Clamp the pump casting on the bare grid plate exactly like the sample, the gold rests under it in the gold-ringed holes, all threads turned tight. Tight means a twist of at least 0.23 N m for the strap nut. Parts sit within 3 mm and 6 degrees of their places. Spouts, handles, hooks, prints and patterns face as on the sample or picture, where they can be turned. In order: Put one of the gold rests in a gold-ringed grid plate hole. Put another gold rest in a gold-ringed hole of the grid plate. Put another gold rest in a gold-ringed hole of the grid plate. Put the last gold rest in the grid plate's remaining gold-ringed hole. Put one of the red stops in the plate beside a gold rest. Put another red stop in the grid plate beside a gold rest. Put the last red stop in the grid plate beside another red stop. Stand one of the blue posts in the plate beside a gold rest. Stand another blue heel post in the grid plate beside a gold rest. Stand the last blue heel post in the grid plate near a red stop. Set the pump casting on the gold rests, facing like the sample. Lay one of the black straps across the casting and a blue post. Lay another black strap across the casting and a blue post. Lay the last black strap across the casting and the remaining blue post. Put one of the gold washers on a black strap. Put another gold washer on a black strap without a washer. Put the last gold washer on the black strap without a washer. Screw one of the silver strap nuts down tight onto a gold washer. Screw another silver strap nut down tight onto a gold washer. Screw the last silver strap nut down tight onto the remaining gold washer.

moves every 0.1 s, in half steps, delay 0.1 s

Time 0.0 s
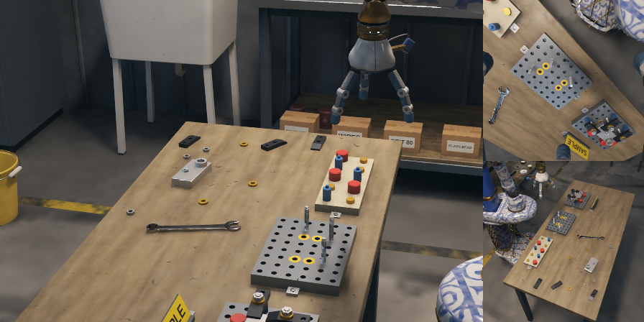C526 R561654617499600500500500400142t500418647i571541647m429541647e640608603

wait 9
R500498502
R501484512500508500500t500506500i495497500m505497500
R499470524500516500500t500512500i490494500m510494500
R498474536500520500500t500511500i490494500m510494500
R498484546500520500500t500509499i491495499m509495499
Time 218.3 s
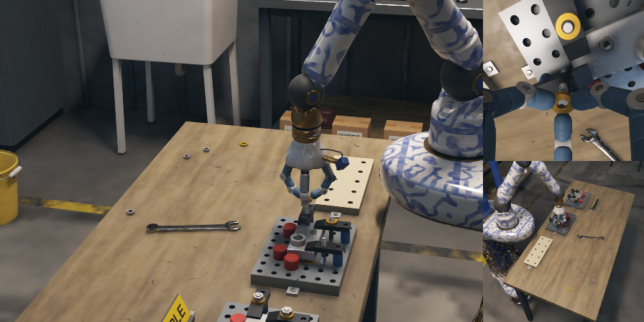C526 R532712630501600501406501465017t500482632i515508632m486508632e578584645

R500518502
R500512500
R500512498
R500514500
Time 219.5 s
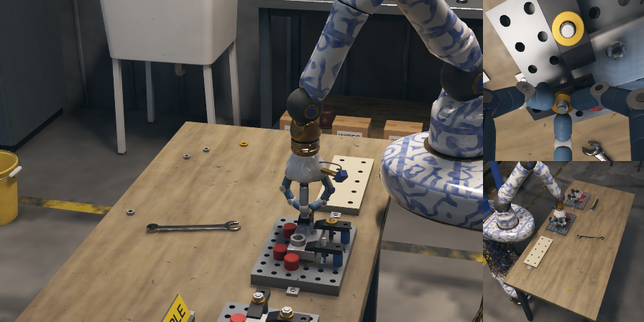C526 R532719630502600501406502465018t500482632i515508632m486508632e573588643

Rt500498500i502501500m498501500
Rt500497500i503502500m497502500
Rt500495500i505503500m495503500
Rm495503500
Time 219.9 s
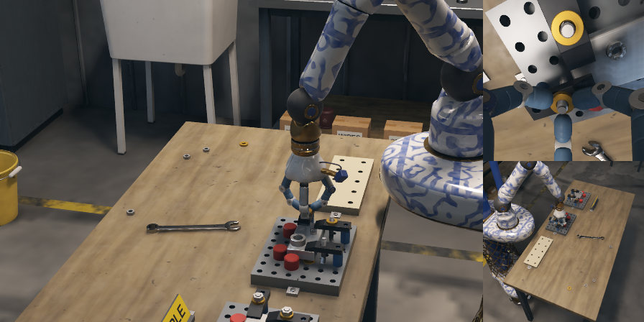C526 R532719630502600501406502465022t500480632i516509632m484509632e573588643

hold
hold
hold
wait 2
R500494500i500501500
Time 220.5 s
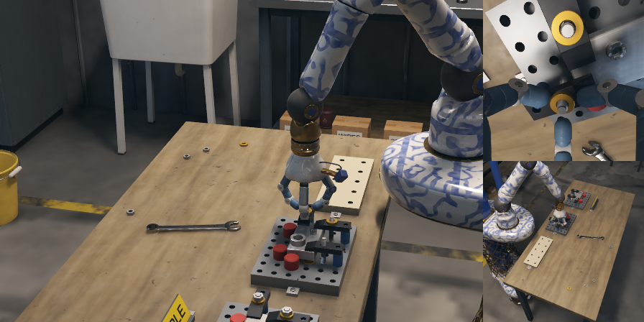C526 R532719630502600501406502465031t500476632i520511632m479511632e573588643

R500484500
R500468502
R502456502
R502470500
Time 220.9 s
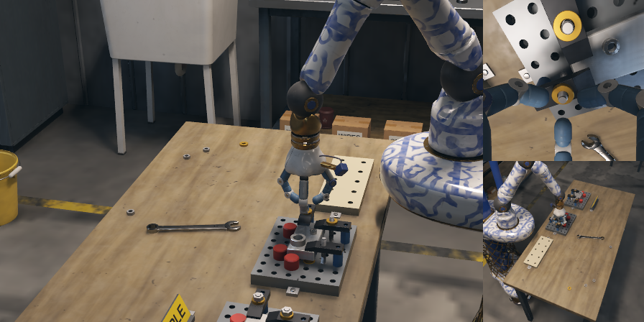C526 R532714630502600501406502465031t500476632i520512632m479511632e576586644

R500490500
hold
hold
B501500500
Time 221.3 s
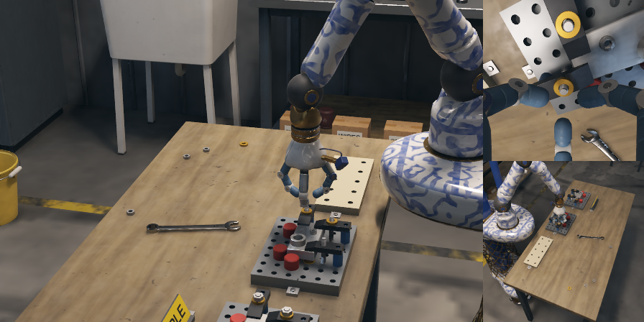C526 R532712630502600501406502465031t500476632i520512632m479511632e578584645

B506504500
B516510500
B526516500
B531519500
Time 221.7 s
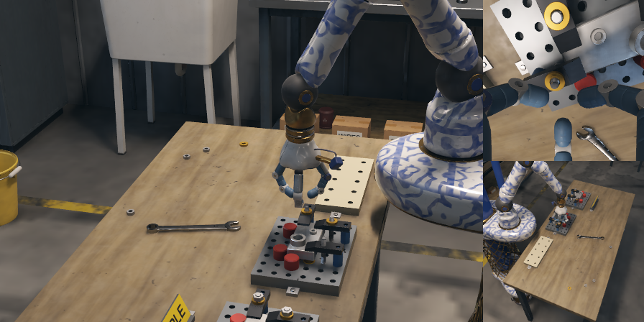C526 R527711628501600501406502465031t500476632i520512632m479511632e575584644

B529518500
B522514500
R502498500 B511507500
hold
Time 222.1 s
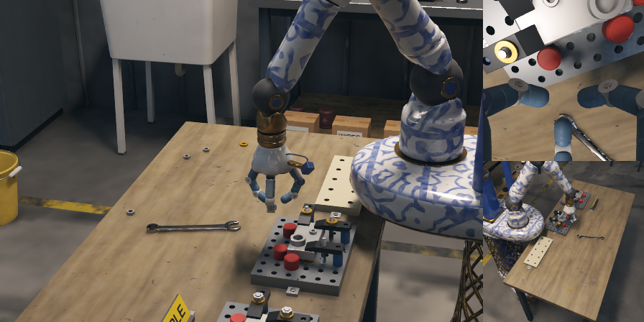C526 R514712625502600501406502465031t500476632i520512632m479511632e561584640

hold
hold
hold
hold
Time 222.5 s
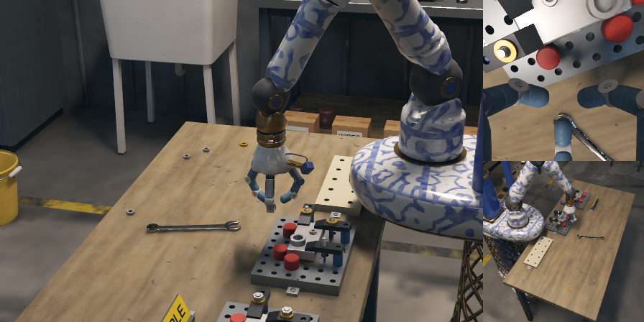C526 R514712625502600501406502465031t500476632i520512632m479511632e560584640

hold
R500484502t500499500i501500500m499501500
R499470510
R497468540
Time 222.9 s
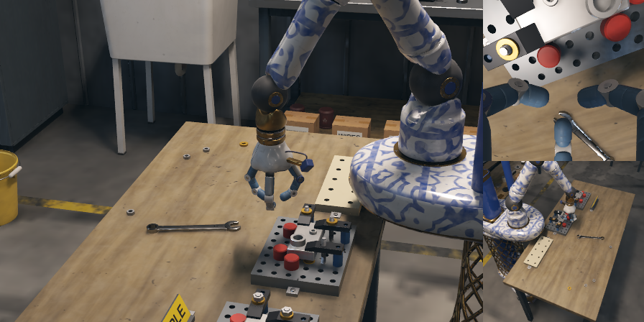C526 R514709625502600501406502465032t500476632i520512632m479512632e561584640

R493474572
R488484595
R488494611
R488498617
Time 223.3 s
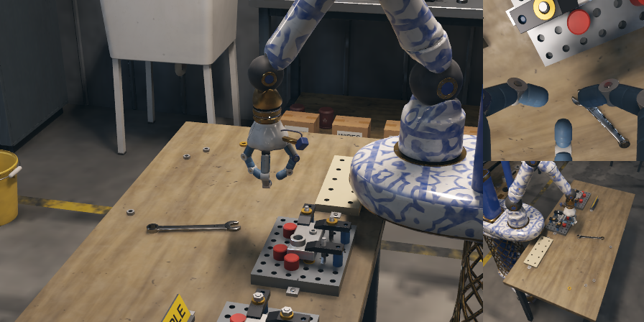C526 R512705642501600501406502465033t500475632i521512632m479512632e564581648

R488498617
R488500617500500500500
R488500617
R486500615
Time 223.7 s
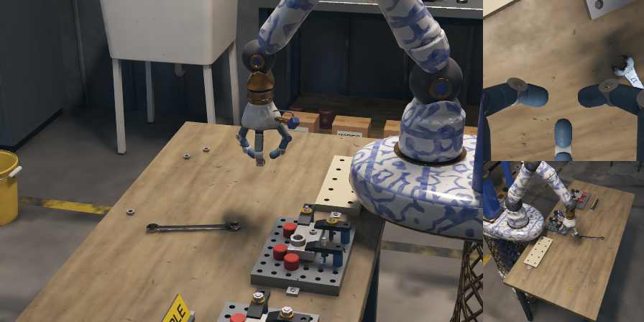C526 R509705668502600500406502465033t500475632i521512632m479512632e562581658

R486500617
R488500617
R488500617
R486500617
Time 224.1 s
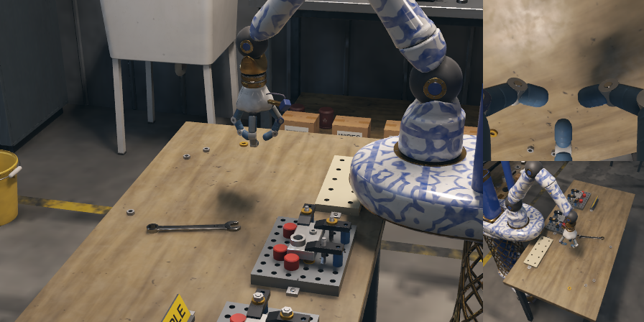C526 R506705694502600500407502465033t500475632i521512632m479512632e559584670

R486500617500502502500
R488500615
R488502615502500502500
R486510615
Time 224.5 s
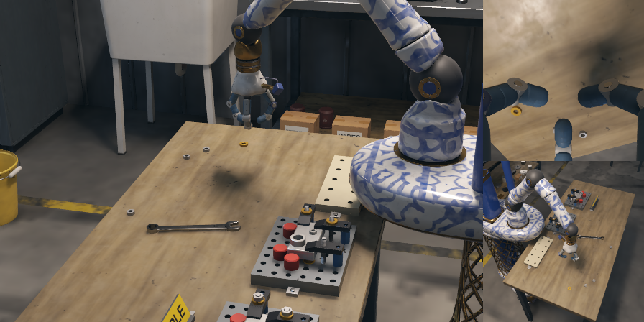C526 R503705720501600499406501465033t500475632i521512632m479512632e555590682

R486518615
R486534611
R490552601e473574559
R490574581
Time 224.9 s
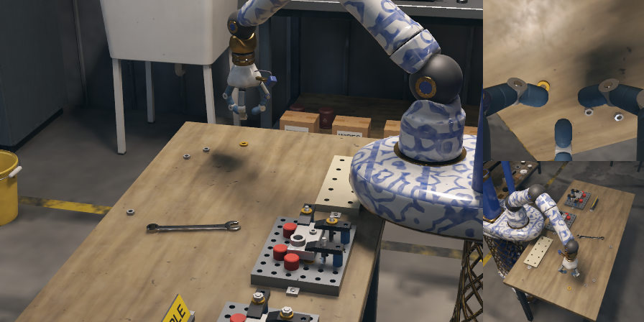C526 R500710745501600500406501465033t500475632i521512632m479512632e551602697

R491586557502500502500
R494580534
R496560514
R498532500
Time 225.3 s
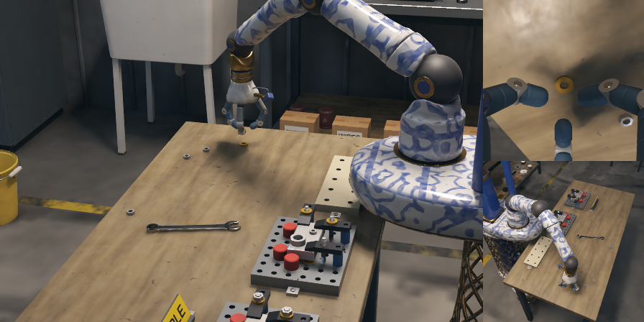C526 R498727757501600500406500465033t500475632i521512632m478512632e546619707

R500510498
hold
hold
R496508500
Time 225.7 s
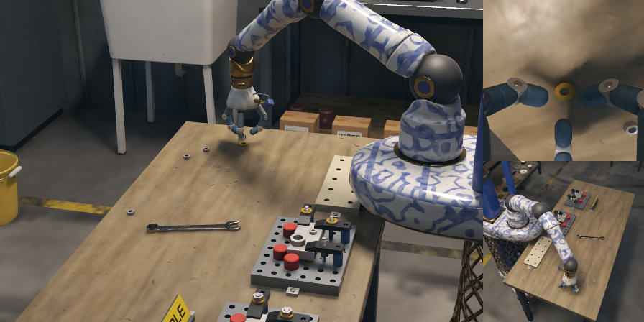C526 R498730757500600500406500465033t500475632i521512632m478512632e545621708

R496516500
R498524500
R498528500
R500524500
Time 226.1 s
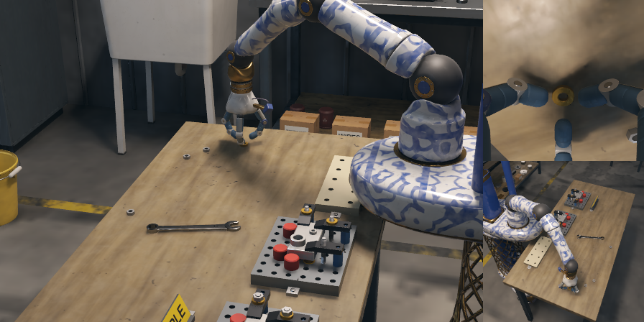C526 R498734757500600500406500465033t500475632i521512632m478512632e544624708

R500516500
R500508498
hold
R500500500
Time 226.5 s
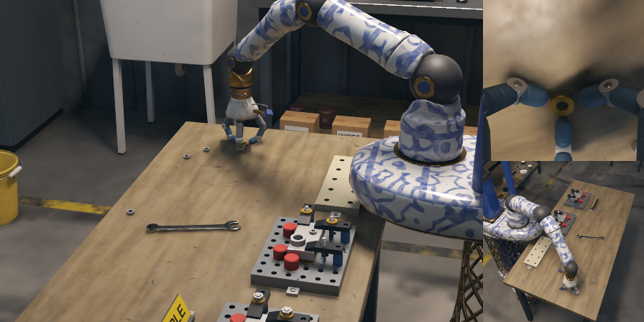C526 R498737757500600500406500465033t500475632i521512632m479512632e544626709

Rt500503500i498499500m502499500
Rt500506500i496498500m504498500
Rt500505500
Rt500504500i496498500m504498500
Rt500503500i496498500m504498500
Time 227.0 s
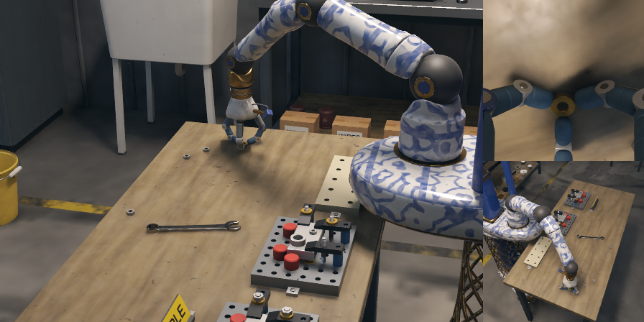C526 R498737757500600500406500465025t500480632i517510632m482511632e543626709

Rt500503500i496498500m504498500
Rt500501500i499499500m504498500
Rt500500499i498499499m502499499
Rt500502498i496497497m504498497
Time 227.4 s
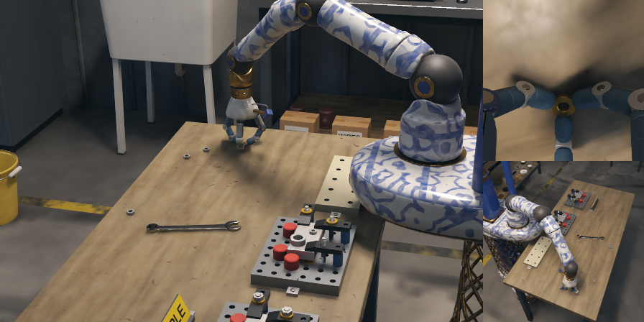C526 R498737757500600500406500465020t500482633i515509633m485509633e544626709

Rt500503497i495497496m504497496
Rt500504498i494497497m505497497
Rt500503499i496498498m503498498
hold
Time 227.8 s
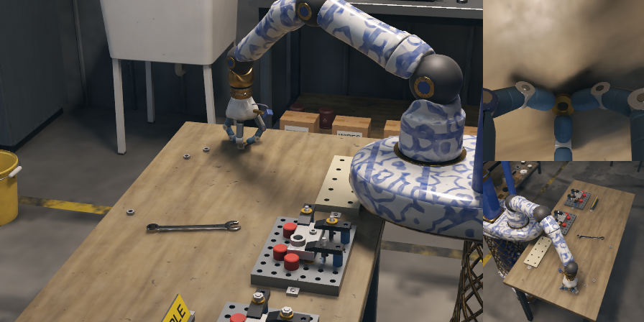C526 R498737757500600500406500465018t500482632i514508632m485508632e544626709

hold
R500496500m504498498
R500492500
R500482500
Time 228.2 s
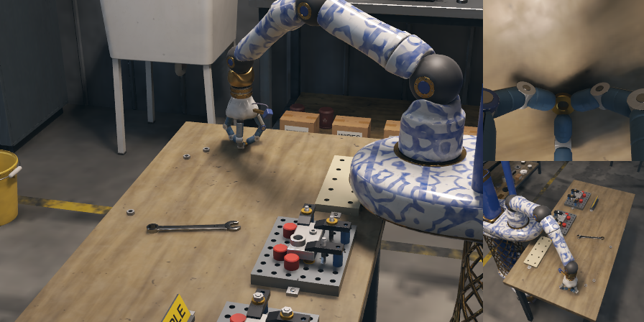C526 R498737757500600500406500465018t500483632i514508632m485508632e544626709

R502466498t500503498i496497498m505498498
R503440490500498500500
R505416478500496500500
R512404455500494500500
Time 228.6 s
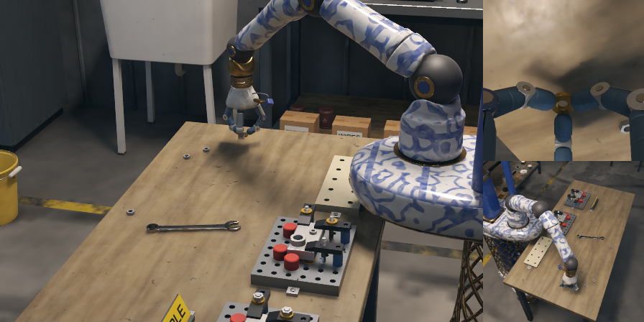C526 R498727755500600501407500464018t500483632i514508632m485508632e545620707

R516406432498492500500
R523424410498492500500
R525444394498494498500
R528462385498494498500
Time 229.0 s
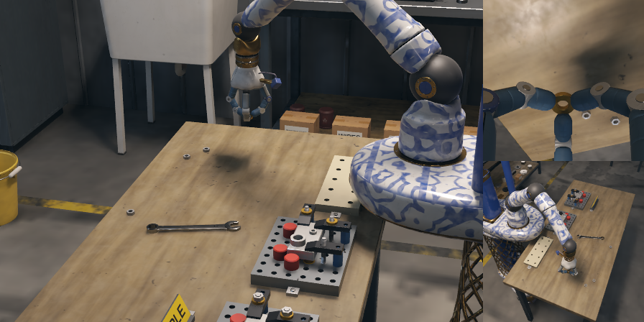C526 R502708739499600501409499459018t500483632i514508632m485508632e552601696

R529476381498492498500
R529488379498490498500
R529496377498490500500
R529500377498492500500
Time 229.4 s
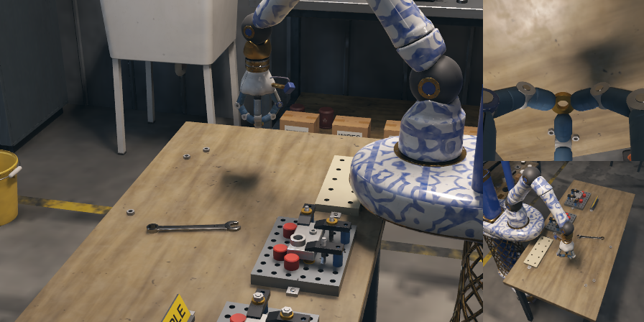C526 R509704713499600501412500453018t500483632i514508632m485508632e559587682

R531500377498492498500
R529500379498490498500
R529500379500490500500
R531500379500492500500i496496497
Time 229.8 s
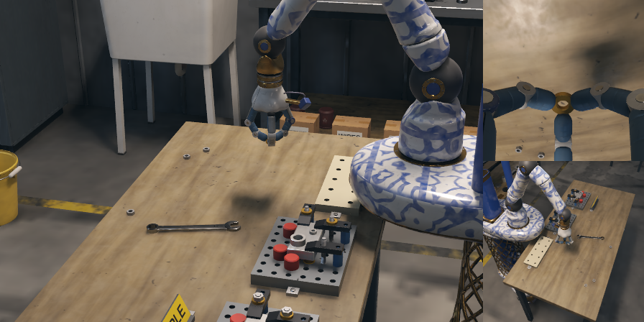C526 R516704686499600501415500447018t500483632i514508632m485508632e566580670

R531500379498492498500
R529500379498490498500
R527500378498490500500
R529500379498492500500
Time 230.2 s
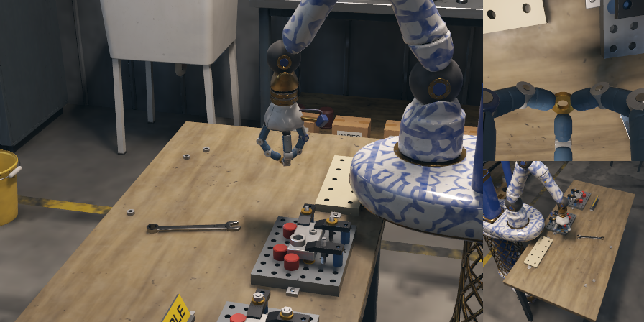C526 R522704659500600501419500442018t500483632i514508632m486508632e572577659

R529500379498492500500
R529500379498492500500
R529500379498492498500e504502454
R527500378498492498500
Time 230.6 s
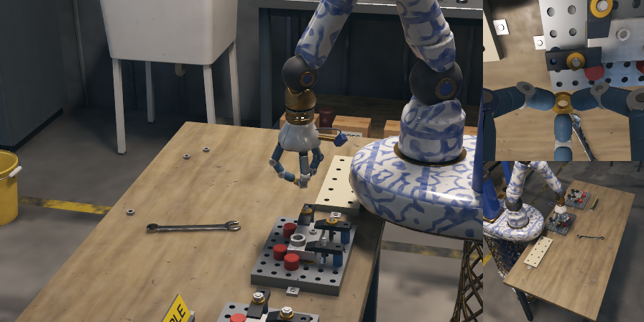C526 R529704632499600501422500437018t500483632i514508632m486508632e575576650

R527502376498492500500
R527506380498494500500
R526510388498494500500
R518522418498496500500
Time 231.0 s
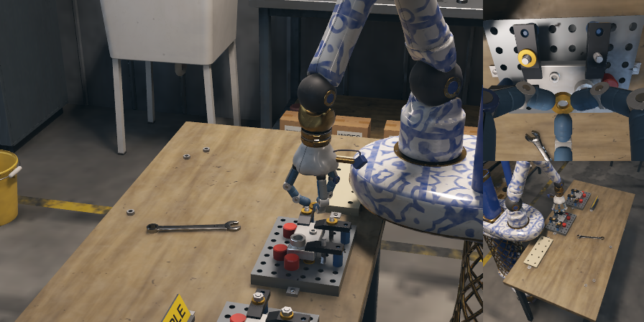C526 R536705606500600501426501433018t500483632i514508632m486508632e574577640

R510532451498496500500
R505522478
R501508492
hold
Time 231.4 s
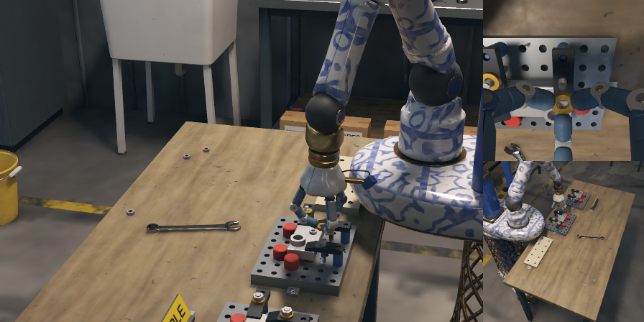C526 R538710596500600501428501431018t500483632i514508632m486508632e571581632

hold
hold
hold
R502508502
R504518502
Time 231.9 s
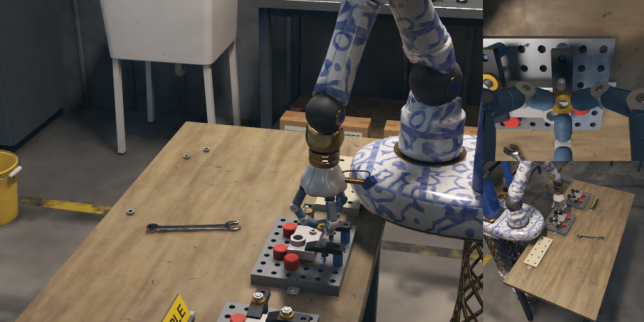C526 R538710596500600500428500431018t500483632i514508632m486508632e570581632

R504522502498500502500
R502522502
R500518500500500500500
R500514500
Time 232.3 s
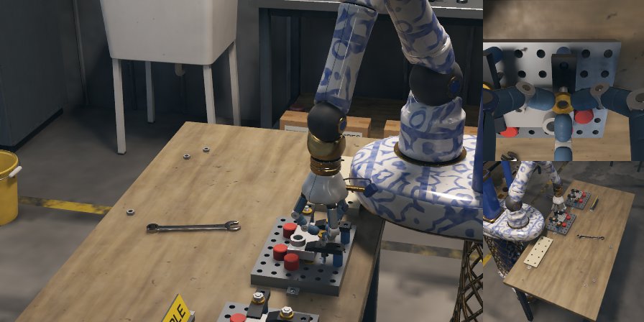C526 R539715597499600500428499431018t500483632i514508632m486508632e568583630

R500512500
R500514500
R500514500
R500512500
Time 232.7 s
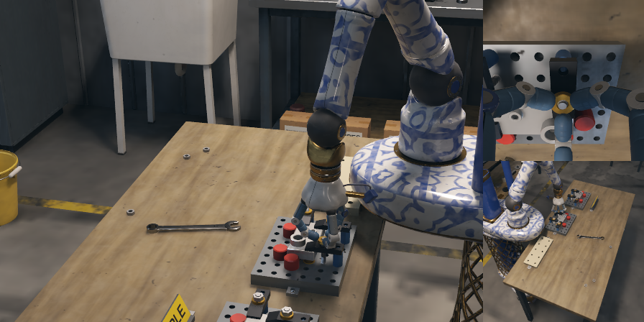C526 R539718596500600500428500431018t500482632i515507632m486508632e566585628

R500508502
Rt500503499i496496497m504497497
R500500500
hold
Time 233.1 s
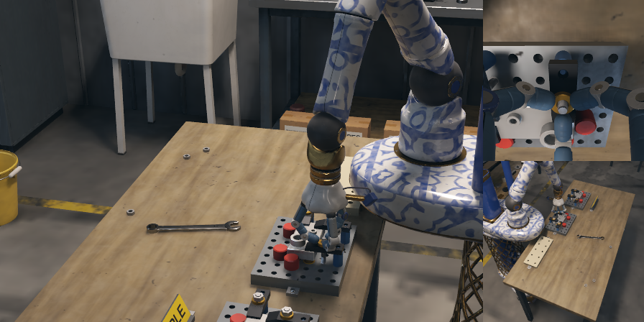C526 R539719597500600500428499431018t500482632i515507632m486508632e565586627

Rt500503499i497497498m503498498
Rt500501499i499499499m501499499
Rt500499500i500501500m500501500
Rt500498500i501501500m499501500
Rt500497500i502502500m498501500
Rt500497500i503502500m497502500
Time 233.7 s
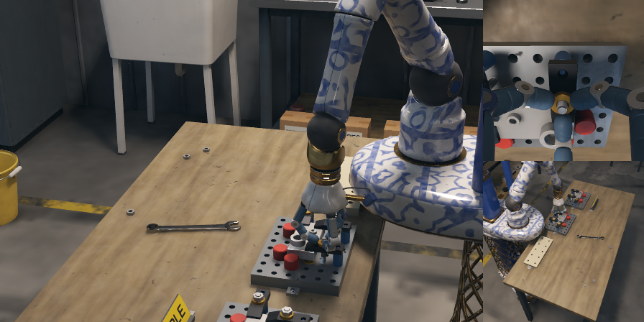C526 R539719596500600500428500431019t500481632i515507632m485508632e565586627

Rt500496500i505503500m495503500
Ri504503500
hold
hold
